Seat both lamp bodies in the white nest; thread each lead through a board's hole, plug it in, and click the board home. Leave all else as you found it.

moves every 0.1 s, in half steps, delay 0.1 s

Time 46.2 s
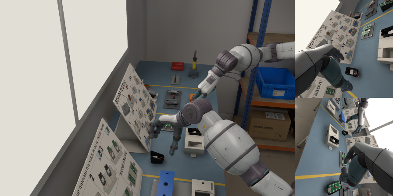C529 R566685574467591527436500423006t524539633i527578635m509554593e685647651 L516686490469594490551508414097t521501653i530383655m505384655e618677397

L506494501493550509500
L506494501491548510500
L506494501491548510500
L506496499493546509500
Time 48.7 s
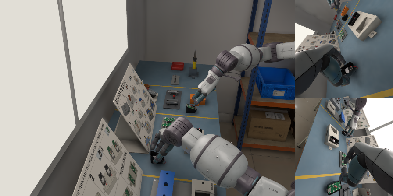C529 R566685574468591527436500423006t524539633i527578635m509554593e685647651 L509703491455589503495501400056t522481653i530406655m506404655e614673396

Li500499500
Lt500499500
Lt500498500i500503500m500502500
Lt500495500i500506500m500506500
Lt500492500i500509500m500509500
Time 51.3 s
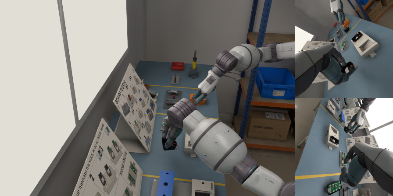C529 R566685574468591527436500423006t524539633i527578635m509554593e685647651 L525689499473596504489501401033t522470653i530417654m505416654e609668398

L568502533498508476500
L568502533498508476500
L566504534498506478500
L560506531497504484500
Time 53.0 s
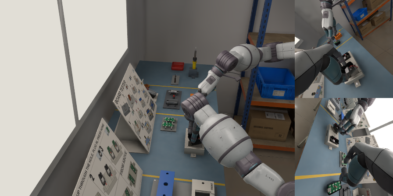C529 R566685574468591527436500423006t524539633i527578635m509554593e685647651 L551693511494600502483501401033t522470653i530417654m505416654e612674401

L500526500
L500522500
L500518500
L500514500
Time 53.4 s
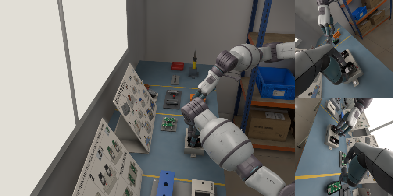C529 R566685574468591527436500423006t524539633i527578635m509554593e685647651 L550698510493600503482501402033t522470653i530417654m505416654e614675401

L500510500
L500506500
L500506500500500502500
hold
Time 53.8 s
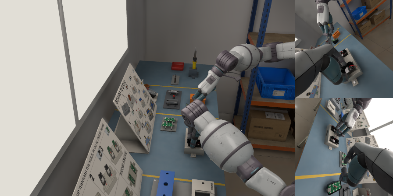C529 R566685574467591527436500423006t524539633i527578635m509554593e685646651 L550700511493600503482502402033t522470653i530417654m505416654e614676401

L500506500500500500500
hold
Lt501487497i500507498m501504499
Lt500496499i500503499m500501499
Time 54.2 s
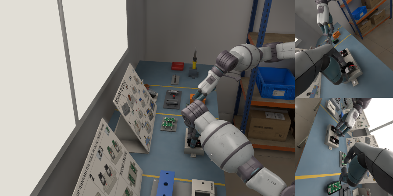C529 R566685574468591527436500423006t524539633i527578635m509554593e685647651 L550700510492600503482502402033t522470653i530417654m506416654e614676401

Lt500501500i500499500m500499500
hold
Lm500499500
Lt501500500i500498501m500499500
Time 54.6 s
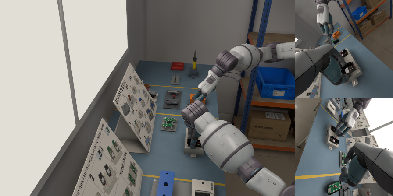C529 R566685574468591527436500423006t524539633i527578635m509554593e685647651 L550700511492600504482502402036t521473653i530417654m506415654e614676401

L500504500t500502500i500495501m500497500
Lt500506500i500490501m500492500
Lt500510500i500484501m500489501
Lt500507500i500483500
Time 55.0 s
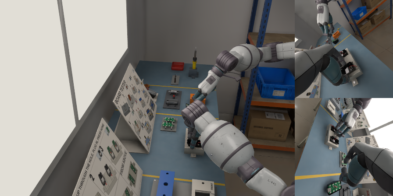C529 R566685574467591527436500423006t524539633i527578635m509554593e685647651 L551700510492600504482502402050t521478653i530410654m505407654e614676401

Lt500503500i500485500m500496500
hold
Lt500499500
Li501498501
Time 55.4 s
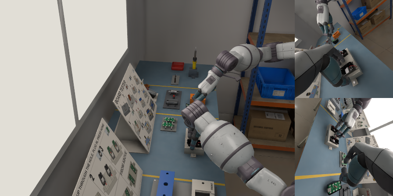C529 R566685574468591527436500423006t524539633i527578635m509554593e685647651 L550700511492600504482502402060t521481653i530398655m505403654e614676401

Li501500501
Li501501501
Li501502500
L500502500i500503500
L500488500i500504500
L498468498i500505500
L491446495504496501500
R501500496 L482440491509492505500
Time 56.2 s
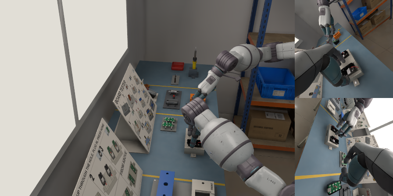C529 R566685574468591527436500423006t524539633i527578635m509554593e685646651 L550694510492600504483503401057t521481653i530403655m505403654e613674400

R510502476503498504500 L467456485517484507500
R521504452506496509500 L456476481524478510500
R528506426508494513500 L449488476528476510500
R534506409511494516500 L447490476530474511500
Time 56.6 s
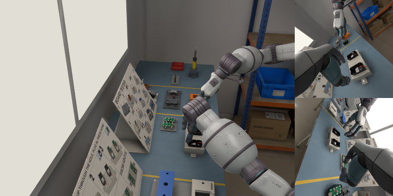C529 R569686565462588529438499422006t524539633i527578635m509554593e684651649 L541687507485597518496518402057t521481653i530403655m505403654e617676396

R539508402513492516500 L449494476530474511500
R539510402513492516500 L450500478528474512500
R537506405511492518500 L450504478529474514500
R537510403511492518500 L450510480529474514500
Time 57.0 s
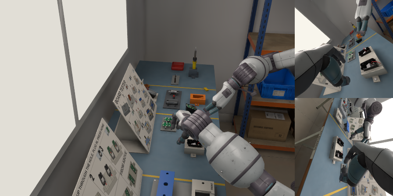C529 R576687545450580534443499418006t524539633i527578635m509554593e680663640 L530685503473590534512538408057t521481653i530403655m505403654e626682393

R527512402513494516500 L450516478529474514500
R510516401513494516500e457564426 L450520478529474514500
R486520403510494514500 L450524478528474512500
R469524408508494513500 L450524480528476512500
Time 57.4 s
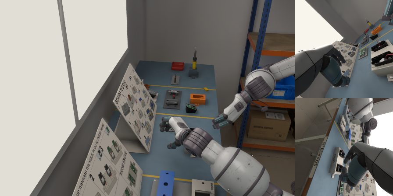C529 R578690525440570538446499416006t524539633i527578635m509554593e672677625 L519688499459579545524557421057t521481653i530403655m505403654e635691396

R457526412508494511500 L457522483524478510500
R454526416508494511500 L468518489518482509500
R460522430506494511500 L483510493509488507500
R471520446503496508500e473516456 L493504497
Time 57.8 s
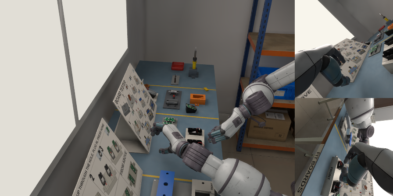C529 R568695508433563539450500414006t524539633i527578635m509554593e662685609 L511691497449571550529568433057t521481653i530403655m505403654e641696400

R483510470503496504500
R494504491500498502500
hold
hold
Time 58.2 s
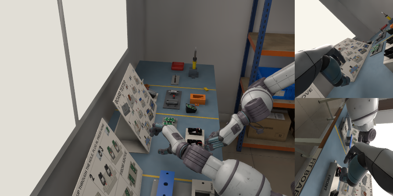C529 R566696504432562539451500413006t524539633i527578635m509554593e660686606 L511691497449570549529568433057t521481653i530403655m505403654e641696401

hold
hold
hold
R490510502502514502500
R481518505503526504500
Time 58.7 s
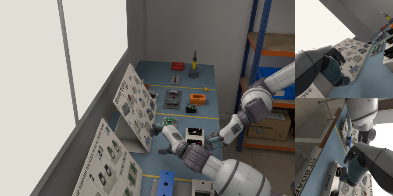C529 R565697505432561541448500415006t524539633i527578635m509554593e660687604 L511691497449570549529568433057t521481653i530403655m505403654e641696401

R481522505503526504500
R485516507503518504500
R489512508503510504500
R491510508500504502500 L500500502
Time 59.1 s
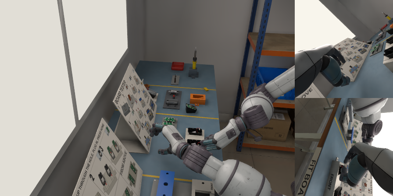C529 R562700506437559551437500423006t524539633i527578635m509554593e660691598 L511691497449570549529568433057t521481653i530403655m505403654e641696401

R495506505
hold
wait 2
Rt500504500i500497500
Rt500505500i500495500
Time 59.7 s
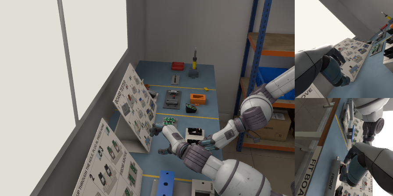C529 R561701507438559551436500423006t524539633i527578635m509554593e660691598 L511691497449570549529568433057t521481653i530403655m505403654e641696401

hold
Rt500503500i501495500
Rt500503500i501495500
Rt500503500i501495500
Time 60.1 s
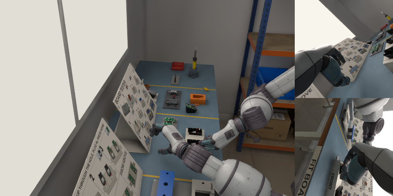C529 R561701507438559551436500423000t524545633i527571635m509554593e660691598 L511691497449570549529568433057t521481653i530403655m505403654e641696401

Rt500503500i500495500
Rt500504500i500496500
Rt500504500
Rt500500499
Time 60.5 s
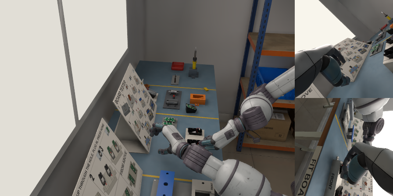C529 R561701507438559551436500423000t524548634i528566636m509554593e660691598 L511691497449570549529568433057t521481653i530403655m505403654e641696401

Rt500502499i500497499m500500498
Rm500500496
hold
R498500500497500496500m500500496
R498498502492498489500t501504498i501496498m500500497
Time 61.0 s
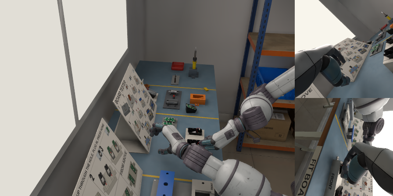C529 R562701507438559551436500423000t524549634i528565636m509554589e660691598 L511691497449570549529568433057t521481653i530403655m505403654e641696401

R498494502485498480500t501506497i501494497m500500496
R499492504479498473500m500500496
R495490505477496471500m500500496
R495490505477496469500m500500496e483478517
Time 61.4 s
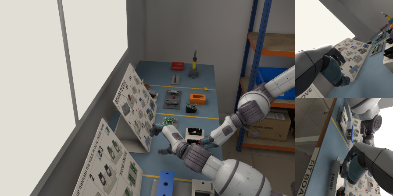C529 R562700507447573543437500422000t524549633i528564635m509555584e658689600 L511691497449570549529568433057t521481653i530403655m505403654e641696401

R495492505476496467500m500500496e480478515
R493492505476496467500i501495497m500501497e482480513
R493494505476496467500t500501499i500499499m500501498
R493492505476498467500m500500501
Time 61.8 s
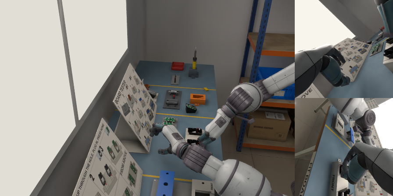C529 R561699507464589528440501420000t524549633i528564635m509555579e654685602 L511691497449570549529568433057t521481653i530403655m505403654e641696401

R491494506476498467500i500500499m500499504
R491494506477496469500m500499505
R491496506477496469500
R491496506476496467500m500500502
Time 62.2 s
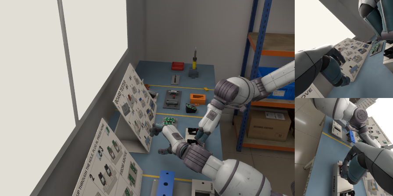C529 R561698508484598512442500419000t524549633i528566635m509554583e652682603 L511691497449570549529568433057t521481653i530403655m505403654e641696401

R489496506478496467500
R489496506478496467500m500500501
R489498506478498467500
R489500506478498467500
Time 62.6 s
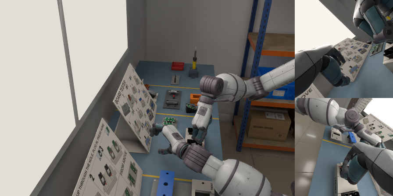C529 R559697508507600495444500417000t524549633i528566635m509554585e648681601 L511691497449570549529568433057t521481653i530403655m505403654e641696401

R489500506478496467500
R488500504478496467500
R490502504480496467500
R488502504480496467500
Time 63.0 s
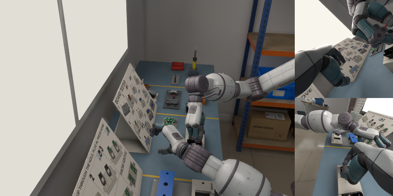C529 R558697509531593480446500416000t524549633i528566635m509554585e644680597 L511691497449570549529568433057t521481653i530403655m505403654e641696401

R488502504480496467500i501498499
R488504504480498467500
R490504504482496466500
R490506504482496466500
